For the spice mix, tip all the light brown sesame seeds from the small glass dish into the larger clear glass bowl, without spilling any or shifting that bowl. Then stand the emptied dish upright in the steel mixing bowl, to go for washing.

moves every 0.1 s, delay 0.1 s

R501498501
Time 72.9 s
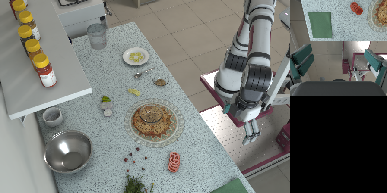C551 R578712389500600500458500591120e600644474

R498500506500501500500
R494504514
R489508523501503500500
R485512532502504500490
R482516538502505501500
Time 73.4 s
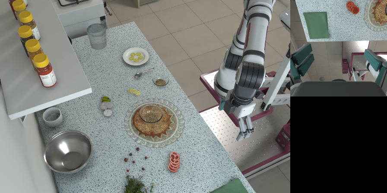C551 R575715396500600501461499592118e601643478

R479518542502505501492
R478519544503505500500
R478519544503505500492
R479519543502506501500
R478520544502506501492
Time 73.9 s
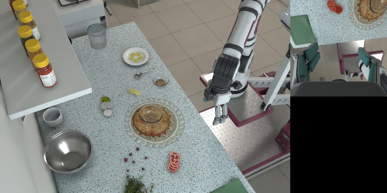C551 R563727419500600506470494595096e603641489

R478520544503505501500
R479521543503505500492
R479521543503506500500
R478521542503506501491
R478521542503505501500
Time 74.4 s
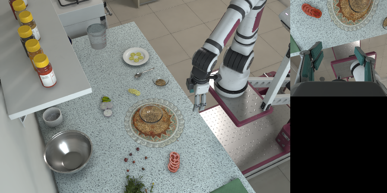C551 R551739442500599510481490598077e604640495

R479522542503505501491
R479523543503506501500
R479523543502506501491
R479523542502506501500
R479524540503506501489
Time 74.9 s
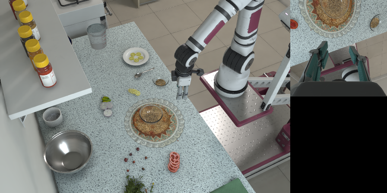C551 R539752465501599514491486599054e600641495

R479525540503506501500
R480525540503505501490
R480526540503506501500
R480528539503506501500
R481529539503506501500
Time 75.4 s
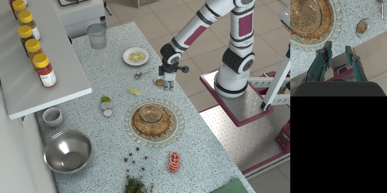C551 R527767487502598519503481598035e587643489

R482530537504507501500
R484531533504507501500
R488531528503506501500
R492526521502505501500
R496519512502504501500
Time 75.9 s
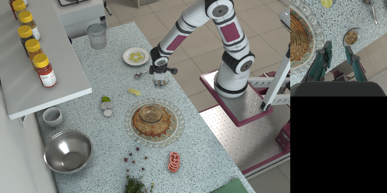C551 R519785505505597524515475596035e566651484

R499510506
R500503502
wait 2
R501498500
hold
R501497500
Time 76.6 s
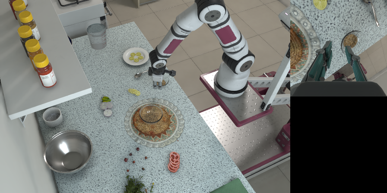C551 R518789508505597526517474595035e560655482

R502497500
hold
R501498501
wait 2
R503505505
R504511510
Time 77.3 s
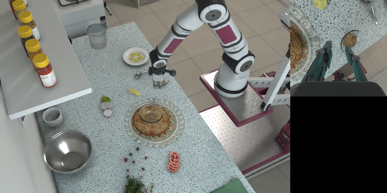C551 R519789508505597526517474595035e561655482

R504517511
R503520508
R502518506
R502513505
R502507503
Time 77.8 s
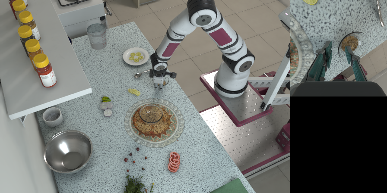C551 R520798512505597526517474595035e553660482

hold
hold
R500498500500500500466
hold
hold
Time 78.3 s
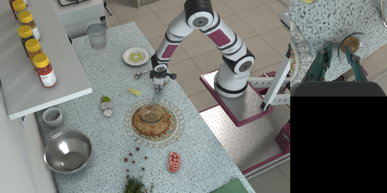C551 R520801513505597526517474595033e551661482

hold
hold
hold
hold
hold
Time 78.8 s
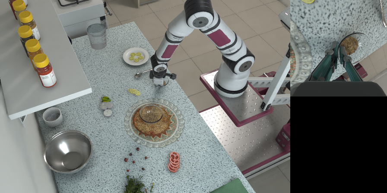C551 R520800513505596526517474595004e551661482

hold
R501491499499500500500
R500482496
R499475488499499501500
R498471478499497501500
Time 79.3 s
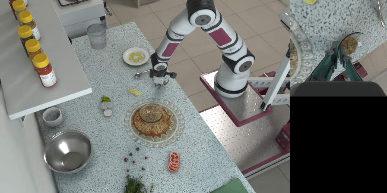C551 R520797512505597525517475595004e554659483

R497470467497495500500
R495472459494494500500
R495476457489493501500
R496479457485493502500
R495482461483494501500
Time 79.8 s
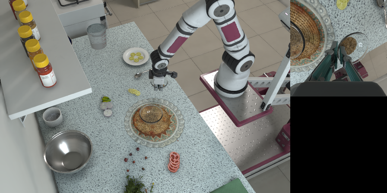C551 R518783494501599516508484598004e568651484

R495484463482494500500
R496487466482494500500
R496488468482495501500
R495489469482495500500
R495489470482495499500
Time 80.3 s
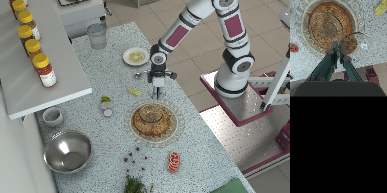C551 R515776474500599485497515599004e571648493

R495491471482495499500
R495492471482496499500e486506508
R495493471482496499500
R495494472483496499500
R495496476485496498500
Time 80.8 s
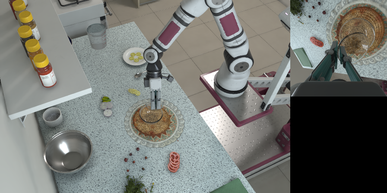C551 R512772457505589454489546588004e565650498

R496497479486497498500
R497497485490498499500
R498498491494499499500
R499498495497500499500
R500499499498500500500
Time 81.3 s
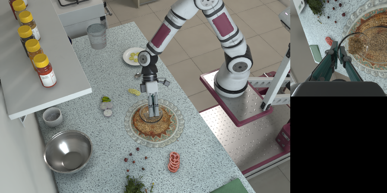C551 R510771447511577437487564576004e557655502

hold
hold
hold
hold
R500497502498500499500
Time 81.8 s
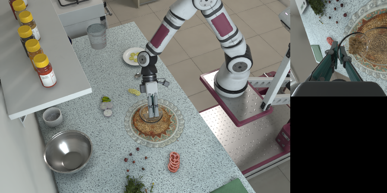C551 R510771446511576436487565575004e556655502

R500497504495500499500
R501498507490500498500
R502498510486500497500
R501497512484500497500
R500497512483500497500
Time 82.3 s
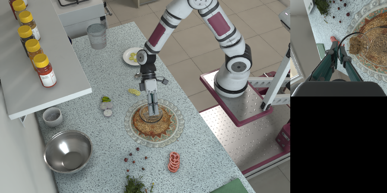C551 R510771449513566426489575565004e552658508

R499498511484500498500
R499498510487500498500
R500497509488500498500
R500497509489500498500
R499498509489500498500
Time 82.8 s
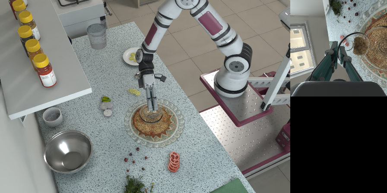C551 R510770455515543411493590543004e544668521

R499498508489500499500
R500498508489500498500
R500498508489500498500
R499499509489500498500
R499499509488500498500
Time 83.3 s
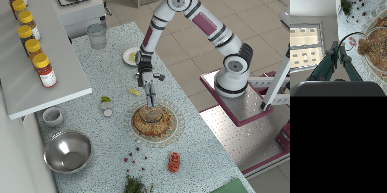C551 R509770459517523404496597523004e538677530

R500499509488500498500
R500498508489500499500
R500498508489500498500
R499498508489500498500
R500498508489500498500
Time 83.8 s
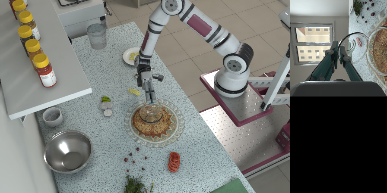C551 R508770464517502401500600502004e533689539

R500498507489500499500
R500499505491501499500
R500499504494501499500
R500498502497500499500
R501498501
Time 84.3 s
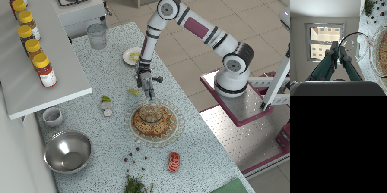C551 R508770467516484403503599484004e530700545

hold
hold
R498497497502497501500
R495495494505495502500
R493494491508493503500
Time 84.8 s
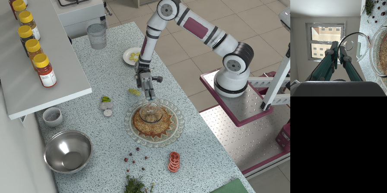C551 R507770467518484403503599485004e529700544

R491494490510492503500
R490493488512490504500
R489492487513489505500
R489492486513489505500
R489493486513489505500
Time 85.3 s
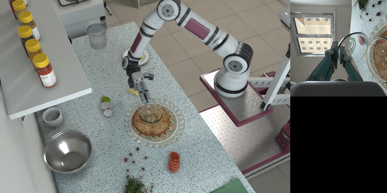C551 R501767461535505406497600504004e528692532

R489494487513489506500
R489494487513488507500
R490493487512489508500
R491494487512489508500
R490494487512489509500
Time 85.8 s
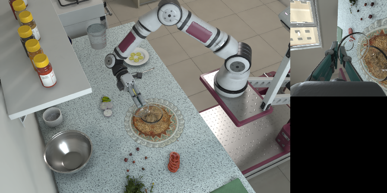C551 R495765454552532420482595526004e527686517

R490495487511489509500
R491495488511489510500
R491496488511488510500
R491497488510488511500
R490498488509489511500
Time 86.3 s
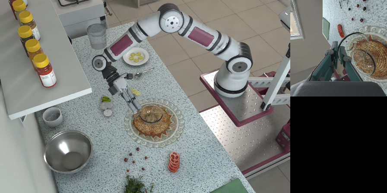C551 R489763447559557443459582540004e527684503

R490497489509489511500
R490498489508489512500
R490499489508489512500
R490499490508489512500
R489500491507488513500
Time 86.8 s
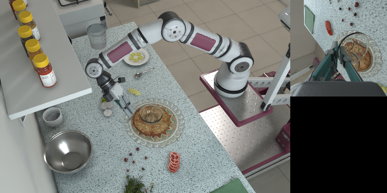C551 R483763441554577466434564540004e527685490

R489500491506488514500
R488501491506489514500
R487501491505489514500
R487501491504488514500
R487501492504488514500
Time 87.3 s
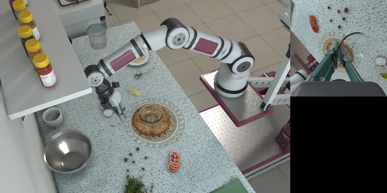C551 R476764436538591487413540529004e530685479

R486502492504489515500
R485503492503489515500
R484503492502488515500
R483503492501488515500
R482502492500489515500
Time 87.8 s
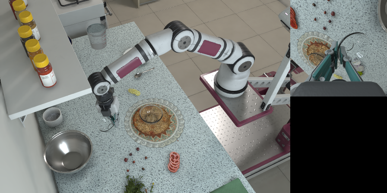C551 R467766431514599499401514510004e533682473

R480502492500489515500
R479503492500489515500
R478503491499489515500
R477503490498489515500
R475503490497488515500
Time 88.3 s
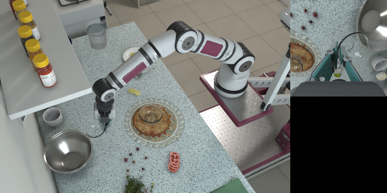C551 R456769426487599499402487488004e536681470

R472503489496488515500
R470503488496489515500
R466503486495489514500
R462505483495489514500
R460514482495491511500
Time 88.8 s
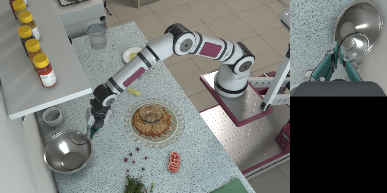C551 R440772419463592487413461469004e533684470

R464524482496494507500
R475534489500497498500
R489537495504499491500
R497535499505500490500
R500529500503500492500
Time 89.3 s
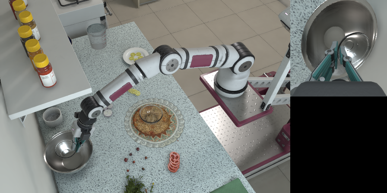C551 R424786411462591482418458461004e522710465

R501521501502500496500
R501514502
R501505501500500500500
hold
hold
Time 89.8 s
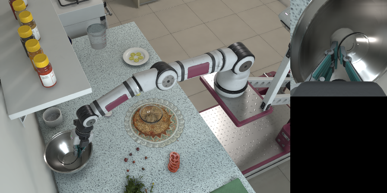C551 R424798411469594485416465459004e520726462

hold
R501498500
hold
R501500501
R500501501
R500501501
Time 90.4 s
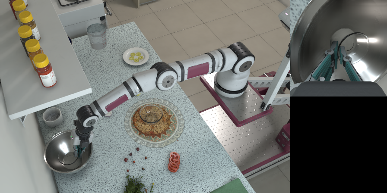C551 R424798411469594485416465459004e520726462

R501502500
R501502500
R501502500
R501501501
R501498501
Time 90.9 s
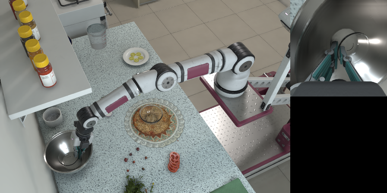C551 R424800411469594485416465459004e520727462

hold
hold
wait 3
R501498500500500500512
hold
R501498501
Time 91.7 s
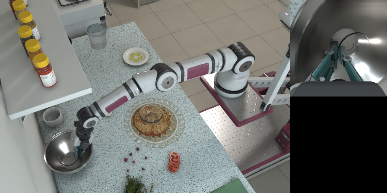C551 R424800411469594485416465459005e520727462

hold
hold
R502493501
R505486503
R506474503499500502500
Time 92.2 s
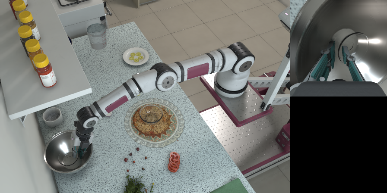C551 R424800411469594485416465459018e520726462

R506464503498500505500
R506457503496500509500
R507455503494500512500
R515457507495500510500
R527463513498500505540
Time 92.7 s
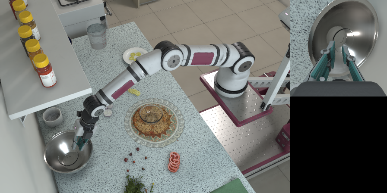C551 R427781413457588479421452462018e525699468

R535473517499500501540
R536482517500500500540
R530490514500500499540
R522493510500500499540
R513496507501500499540
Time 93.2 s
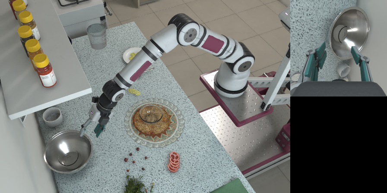C551 R443768420452585477423447463073e538675476

R505497503501500500524
R501499500
hold
hold
hold
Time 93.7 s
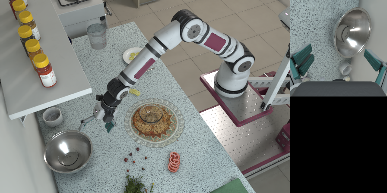C551 R446768422453585478423448463120e541672476

hold
hold
hold
R501498501
hold
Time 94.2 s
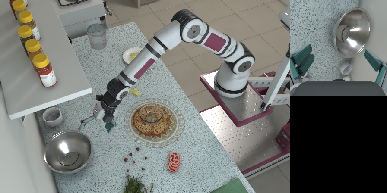C551 R446768422453585478423448463120e541672476

hold
hold
hold
hold
hold
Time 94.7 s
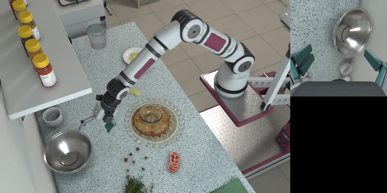C551 R446768422453585478423448463120e541672476

done
